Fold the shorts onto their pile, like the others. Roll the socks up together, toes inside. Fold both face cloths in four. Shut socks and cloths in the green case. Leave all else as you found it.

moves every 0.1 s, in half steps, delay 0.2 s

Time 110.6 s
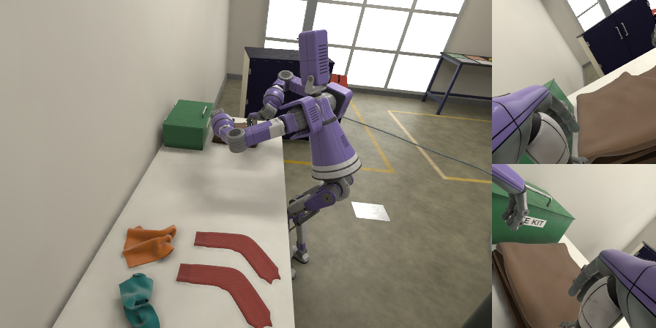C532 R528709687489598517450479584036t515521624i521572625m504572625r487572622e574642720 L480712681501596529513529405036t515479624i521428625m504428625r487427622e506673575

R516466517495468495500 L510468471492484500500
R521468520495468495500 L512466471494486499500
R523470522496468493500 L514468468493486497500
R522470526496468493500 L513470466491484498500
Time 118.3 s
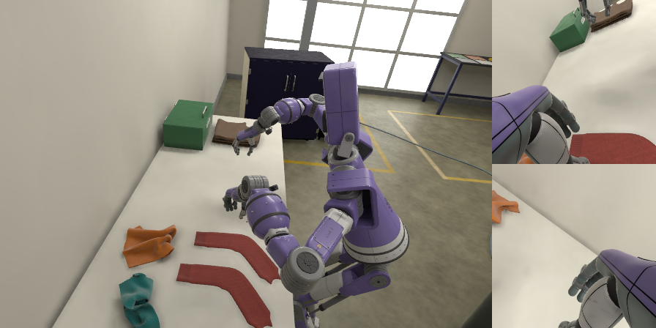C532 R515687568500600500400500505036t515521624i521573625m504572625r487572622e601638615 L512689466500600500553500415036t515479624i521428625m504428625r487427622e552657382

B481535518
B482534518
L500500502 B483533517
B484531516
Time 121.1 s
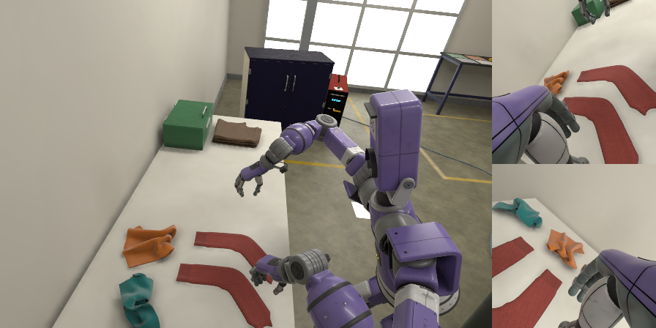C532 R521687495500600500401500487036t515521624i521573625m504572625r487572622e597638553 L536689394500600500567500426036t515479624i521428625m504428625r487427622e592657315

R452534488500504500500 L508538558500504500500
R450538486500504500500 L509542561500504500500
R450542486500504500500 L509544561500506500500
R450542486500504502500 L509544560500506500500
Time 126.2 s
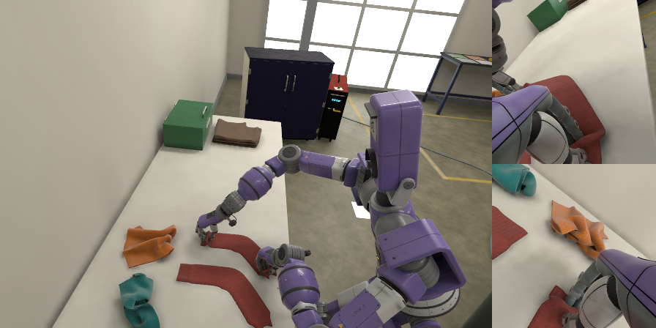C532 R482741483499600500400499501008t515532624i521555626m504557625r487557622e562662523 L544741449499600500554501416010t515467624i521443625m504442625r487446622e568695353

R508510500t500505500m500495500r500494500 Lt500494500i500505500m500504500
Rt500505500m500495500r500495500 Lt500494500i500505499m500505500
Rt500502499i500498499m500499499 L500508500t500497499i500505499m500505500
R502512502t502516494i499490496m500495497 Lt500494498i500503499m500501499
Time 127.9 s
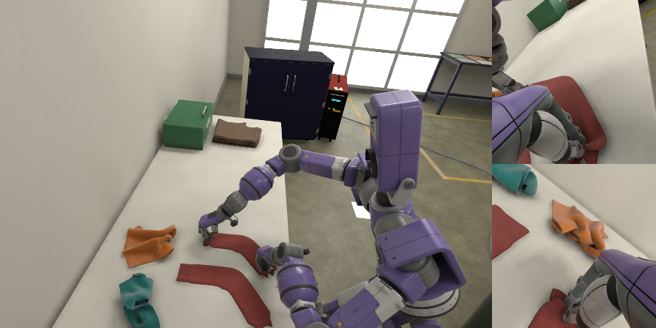C532 R483741483500600500400500501000t515537625i522550626m504550625r487547622e563661524 L544741450500600500554500416000t515461625i522451625m508450625r487453621e568695355

R500472492 L498470488
R498460488i496477488 L497460484
R496456482 L495458478
R495462475 L493462475
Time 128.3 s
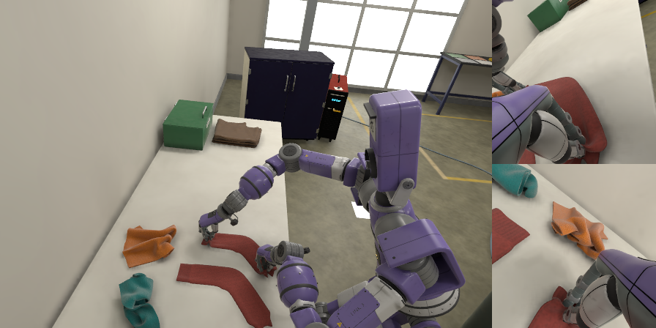C532 R483738482500600500400500501000t515537625i522551626m504548624r487547622e563660524 L543738448500600500554500416000t515461625i522451625m508450625r487453621e567693353

R491470467500502500500 L491472465
R492480461e484486475 L489480459500502500500
R491486457 L488488453
R491490457 L488492453
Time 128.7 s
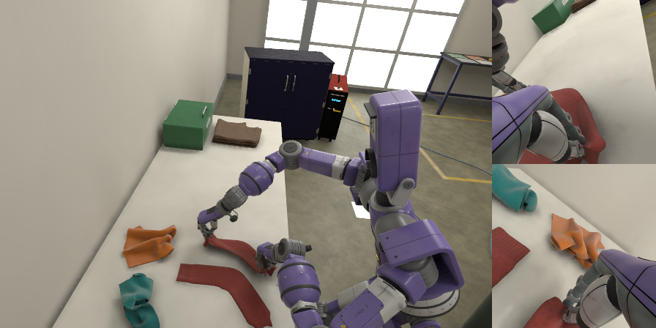C532 R482730477500600500400500501000t515537624i522551626m504548624r487547622e561657523 L542730443500600500554500416000t515461625i522451625m508450625r487453621e567689349

R490494455 L488494453
R490494455 L488494455
R490496453500502500500 L490496453500502498500
R490498453 L490498453e521474463
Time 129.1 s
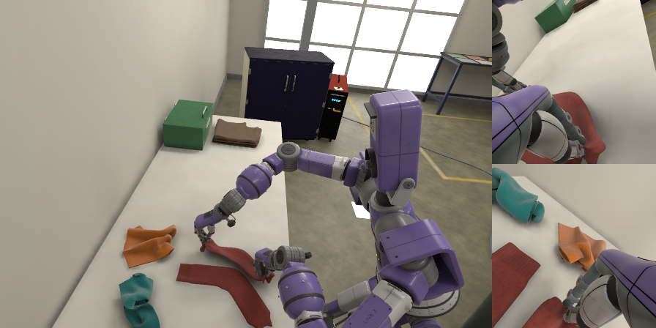C532 R480728468500600500400500502000t515537624i522551626m504548624r487547622e558656516 L540728434499600500554500416000t515461625i522451625m508450625r487453621e570684340

R490500455 L488502453e521474465
R490504455 L486504454
R490510455 L488508453
R488512455500502502500e488506455 L488512453
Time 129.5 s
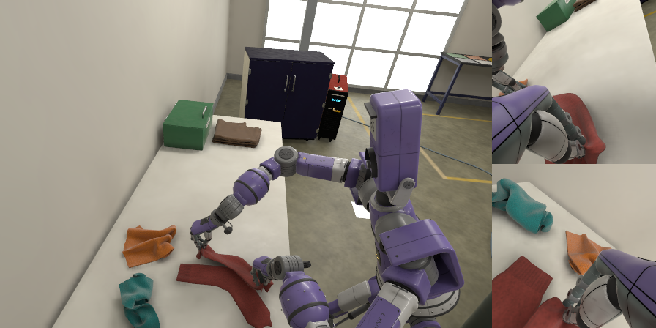C532 R478727458500600500400500503000t515537624i522551626m504548624r487547622e555656509 L538727424500600500553500415000t515461625i522451625m508450625r487453621e575680333

R489514457 L490516455500502500500
R491518457 L488518455
R492524461 L491524459
R493526465 L493528465
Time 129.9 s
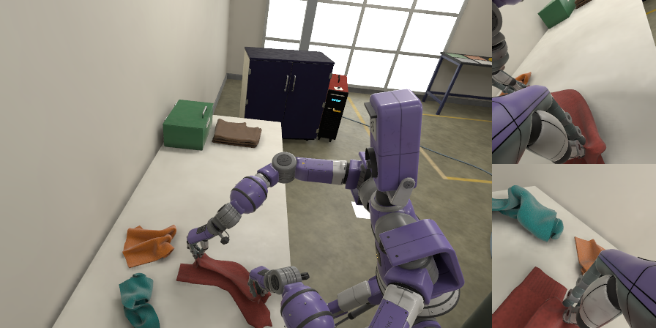C532 R476730449500600500400500503000t515537624i522551626m504548624r487547622e552658499 L535729414500600500553500415000t515461625i522451625m508450625r487453621e580677327

R494528473 L494530471
R495530478 L493528479
R497526486 L497524484
R498516492 L498518492
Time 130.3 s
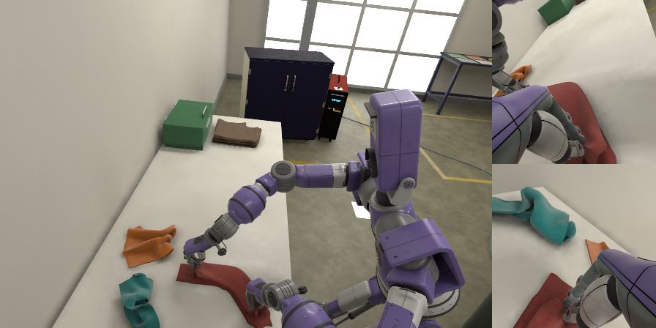C532 R475735442500600500400500503000t515537624i522551626m504548624r487547622e551663491 L533735407500600500552500415000t515461625i522451625m508450625r487453621e584676324

R499508496 L499510496
hold
hold
hold
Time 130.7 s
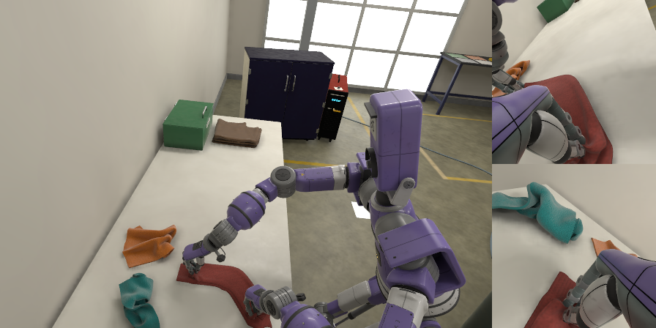C532 R474739440500600500400500503000t515537624i522551626m504548624r487547622e551665488 L533739405500600500552500415000t515461625i522451625m508450625r487453621e585677323

R500502500 L498502498
R499504496 L498504498
R499506494 L498504498
R499504494 L498504498
R501504496
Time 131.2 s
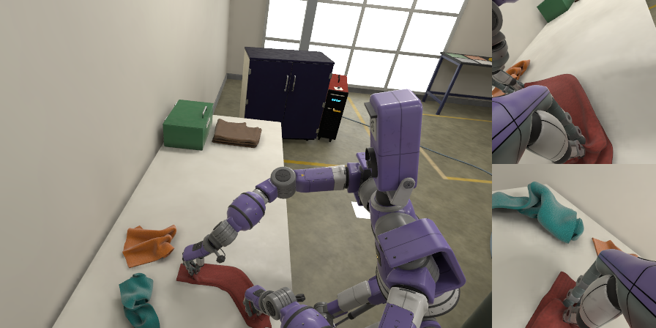C532 R474739439499600500400499503000t515537624i522551626m504548624r487547622e552666487 L533739404500600500552500415000t515461625i522451625m508450625r487453621e585677323

hold
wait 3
Lr500499500
R498500500t503527487i497485493m500498497r500505500 L502500498t503471486i498513494m497505496r500494501
R494500501t501504497i499506500m500512500r499513501 L503500495t501495496i499495499m497491499r499483502
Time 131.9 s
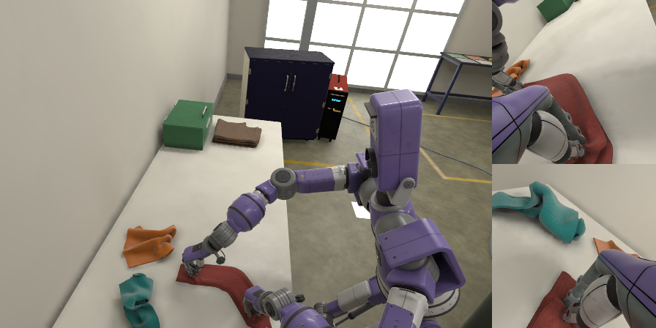C532 R474740439499600500400499503000t515537624i522551626m504548624r487547622e552666486 L532740404500600500552500415000t515461625i522451625m508450625r487453621e585677323

R492500500t499486500i498520501m500521502r499522501 L505502493t500516500i498479501m497480501r500479501
R492500500t500480501i496522501m500517501r500516500 L503502493t500520500i498478501m498484500r500481499
R494500501t500481502i498517499m500514501r501508499 L503500493t500520501i498482500m499486501r501489499
R492500502t500492501i498506499m500507500r501506499 L503498495t500508500i499493499m500494500
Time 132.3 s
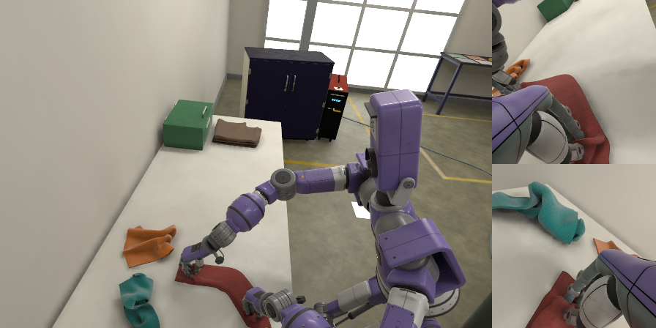C532 R473740439500600500400500503015t515533623i523563626m504563625r486564623e552667485 L533740403500600500552500415015t515467624i522438626m505436625r487435623e586676323

R492500500t500499500i499501499m500503500 L505500495t500502500i499498499
R492500500 L505500493t500499500i500501500
R494500499 L503500493
R494500499 L503500495
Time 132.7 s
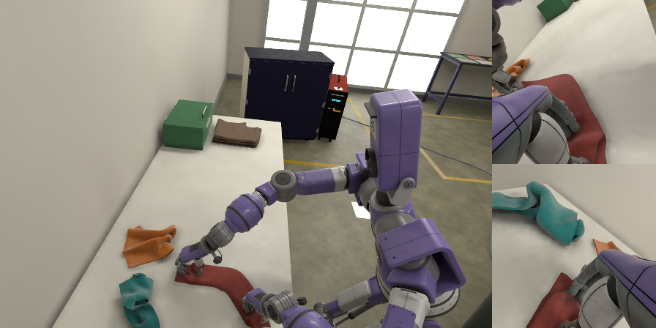C532 R471740439500600500400500504037t515521625i521572625m504572625r487572622e552667484 L534740402500600500552500415037t515480624i521427625m504428625r488427622e587676322

R492500502 L503502495
R492502502 L503502493
L503502495
hold
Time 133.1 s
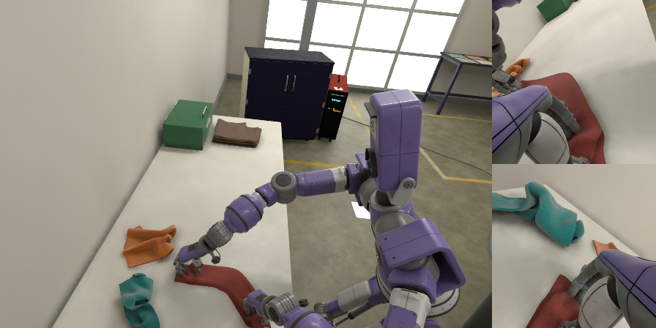C532 R470740439500600500400500503036t515521624i521572625m504572625r487572622e552668482 L534740401500600500552500415036t515479624i521428625m504427625r488427622e588675321

R500502500
hold
hold
hold
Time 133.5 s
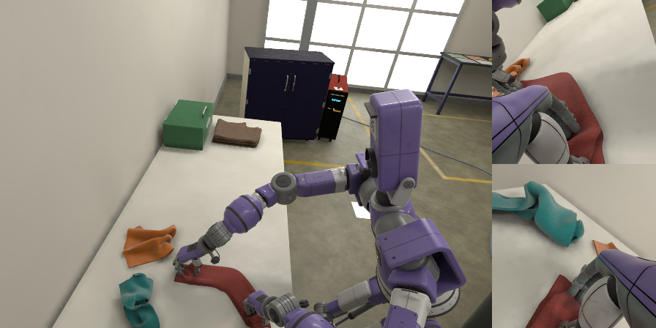C532 R470740439500600500400500503036t515521624i521572625m504572625r487572622e552668481 L535740400500600500552500415036t515479624i521428625m504427625r488427622e589675321

hold
L500504500
L500508500
L500510500
L500510500
hold
Li500499500
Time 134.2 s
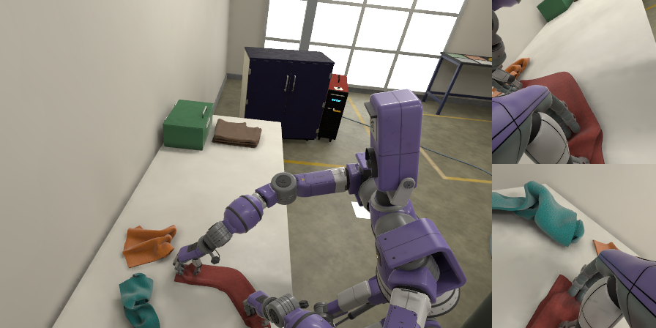C532 R470740439499600500400499503036t515521624i521572625m504572625r487572622e552668481 L535741400500600500552500415036t515479624i521428625m504428625r488427622e589675321

L502508498
hold
Lm499499501
Li500498501
R498500500
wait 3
L500508500t500495500i500505500m500505500r500505500
L498508502
L497508503t500495500i500506500m500505500r500505500
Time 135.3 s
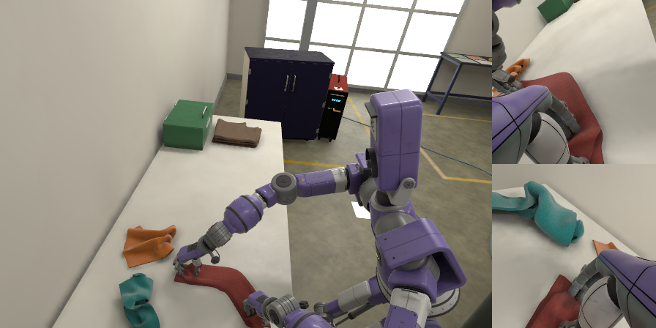C532 R470740439499600500400499503036t515521624i521572625m504572625r487572622e552668481 L535741400499600501552501415036t515479624i521428625m504428625r488427622e589675321

L497508503t500496500i500506500m500505500r500505500
L499508504t500496500i500505500m500504500r500505500
L499508504t500496500i500505500m500504500r500505500
L499508504t500496500i500505500m500504500r500505500
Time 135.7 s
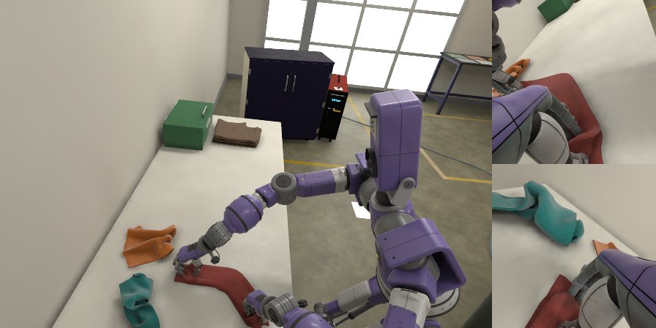C532 R470740439500600500400499503036t515521624i521572625m504572625r487572622e552668481 L534741401499600501552501415024t515473624i521435625m504434625r488434622e588676322

L499508504t500496500i500505500m500504501r500505500
L499508504t500495500i500505500m500504501r500505500
L498508502t500495500i500505500m500504500r500505500
L497510505t500495500i500505500m500505500r500505500
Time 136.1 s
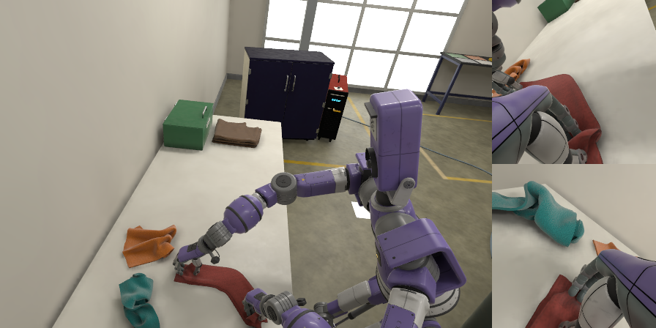C532 R470740439500600500400499503036t515521624i521572625m504572625r487572622e552668481 L533741403500600500552501415013t515468625i521441625m504440625r488440622e587677322

L497508505t500494500i500506500m500505500r500506500
L498508502t500494500i500505500m500504501r500506500
Li500506499m500505500r500506500
Lt500496499m500505500
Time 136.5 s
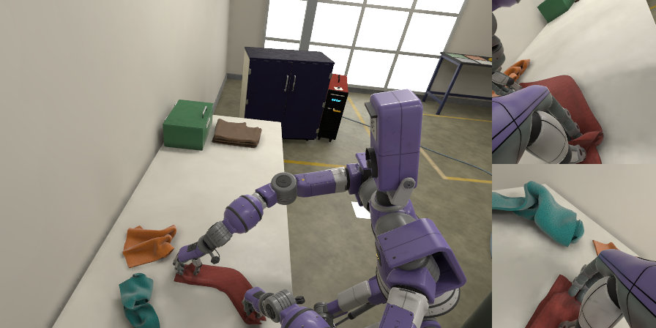C532 R470740439499600500400499503036t515521624i521572625m504572625r487572622e552668481 L532741404500600500552500415004t515465625i521447626m504446625r488447622e586677323

Lt500496498i500503499m500506499
Lt501479493i499510496m501504497
L502508498t503465486i498517493m501506496
Lt505456478i497523488m501509494
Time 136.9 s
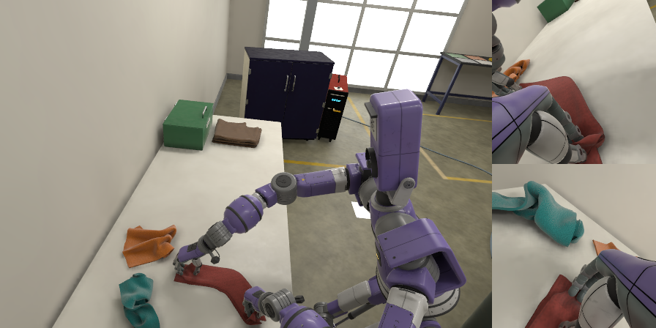C532 R470740439499600500400499503036t515521624i521572625m504572625r487572622e552668481 L532741404500600500552500415002t515466626i521450626m504451626r488453622e586677324

hold
Li496523488
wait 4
R500496500500500508500
R498492500499500516500
